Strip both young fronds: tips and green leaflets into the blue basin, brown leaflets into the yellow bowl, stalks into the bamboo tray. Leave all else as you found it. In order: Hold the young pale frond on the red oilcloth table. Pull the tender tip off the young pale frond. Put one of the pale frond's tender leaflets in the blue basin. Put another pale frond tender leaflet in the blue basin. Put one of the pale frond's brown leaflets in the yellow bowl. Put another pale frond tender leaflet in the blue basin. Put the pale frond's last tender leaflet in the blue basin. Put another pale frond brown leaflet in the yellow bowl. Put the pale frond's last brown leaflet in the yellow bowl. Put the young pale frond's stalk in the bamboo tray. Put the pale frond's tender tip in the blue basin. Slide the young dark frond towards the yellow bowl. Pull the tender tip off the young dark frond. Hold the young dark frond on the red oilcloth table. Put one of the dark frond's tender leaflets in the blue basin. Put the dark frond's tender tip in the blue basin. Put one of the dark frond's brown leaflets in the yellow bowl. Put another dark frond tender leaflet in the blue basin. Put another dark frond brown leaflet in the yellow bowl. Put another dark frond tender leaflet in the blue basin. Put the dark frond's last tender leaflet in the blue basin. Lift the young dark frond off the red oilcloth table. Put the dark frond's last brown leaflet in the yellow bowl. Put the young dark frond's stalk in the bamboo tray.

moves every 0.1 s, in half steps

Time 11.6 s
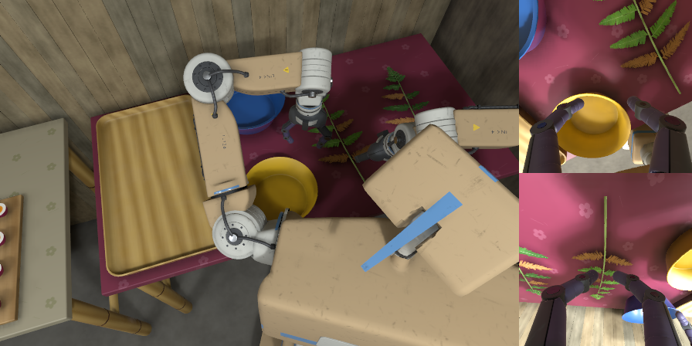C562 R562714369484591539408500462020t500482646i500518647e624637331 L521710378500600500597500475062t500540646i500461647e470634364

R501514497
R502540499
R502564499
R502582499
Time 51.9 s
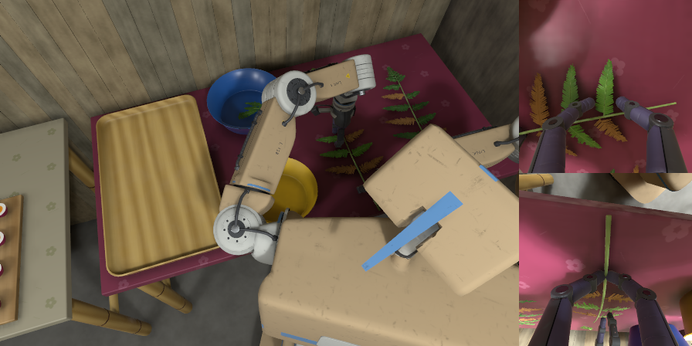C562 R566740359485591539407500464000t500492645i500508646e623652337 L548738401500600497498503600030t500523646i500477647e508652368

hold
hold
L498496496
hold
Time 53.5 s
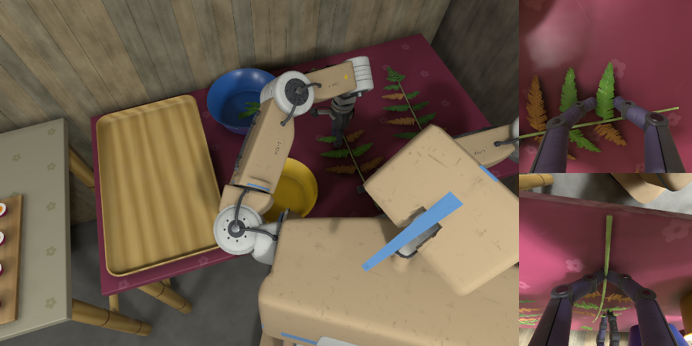C562 R566740359485591539407500464000t500492645i500508646e623652337 L547739401500600497498503600021t500518647i500481648e507653368

Lt500497498i500507497
hold
hold
Li500505498
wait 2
Lt500494498i500510497
Lt500493498i500511496
hold
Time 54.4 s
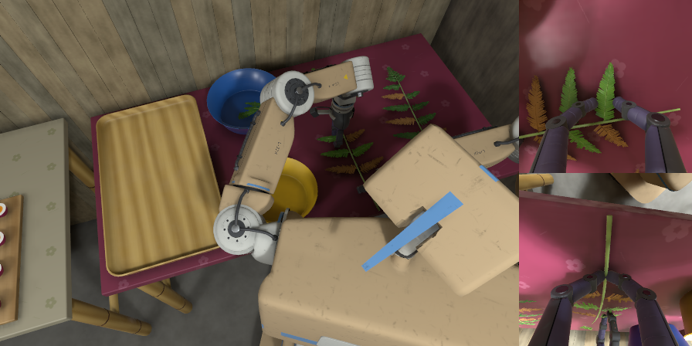C562 R566740359485591539407500464000t500492645i500508646e623652337 L547739401500600497498503600020t500518645i500482646e507653368

Lt500493498
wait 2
L497498499
hold
L498496501
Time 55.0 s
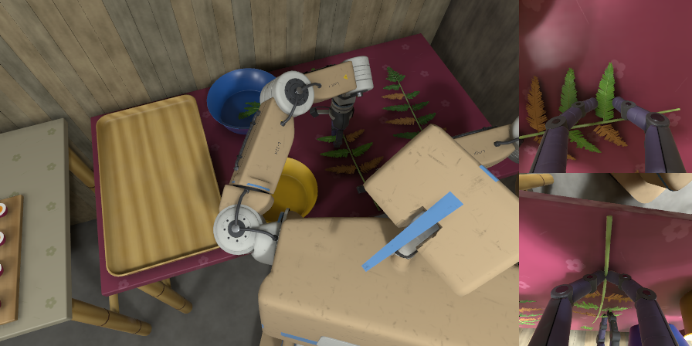C562 R566740359485591539407500464000t500492645i500508646e623652337 L547739401500600497498503600019t500518646i500482646e507653368

L497496504
L496494506
L496494506
L494492507
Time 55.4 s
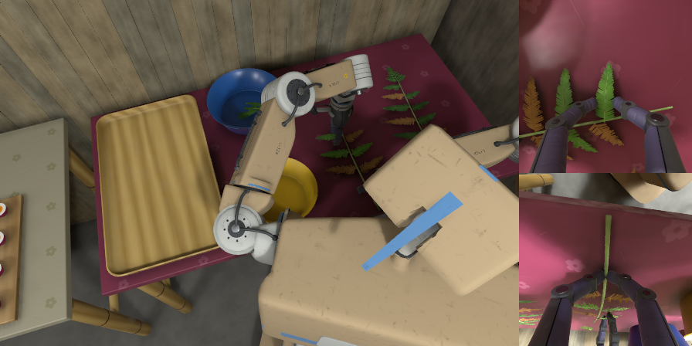C562 R566740359485591539407500464000t500492645i500508646e623652337 L547739403500600497497503600019t500518646i500482646e508653368

L494486507
L495470504
L492454502
L475434507503498501500
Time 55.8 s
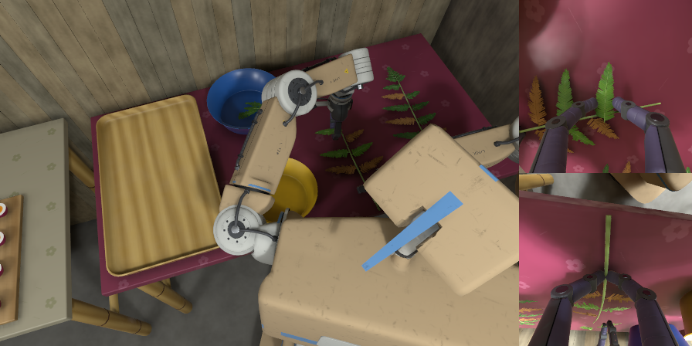C562 R566740359485591539407500464000t500492645i500508646e623652337 L546733405500600497498503600019t500518646i500482646e508650367

L455422517503496501500
L439426524504492500500
L427438532506490499500
L418456536506488499500
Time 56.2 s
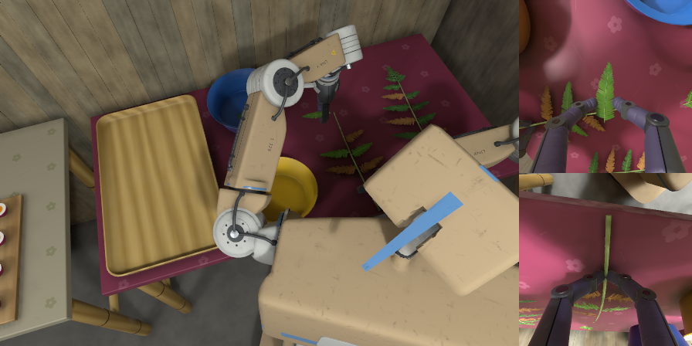C562 R566740359485591539407500464000t500492645i500508646e623652337 L533718411501600501492499600019t500518646i500482646e499640366

L412468539507488501500
L410482538507488501500
L410492540509488500500
L409504541509486500500
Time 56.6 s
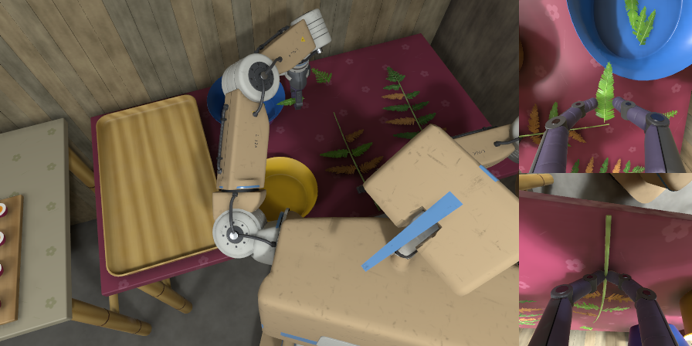C562 R566740359485591539407500464000t500492645i500508646e623652337 L514714421501600507483494598019t500518646i500482646e487638367

L410514540507488501500
L417528539507490501500
L421540535507490501500
L429556531
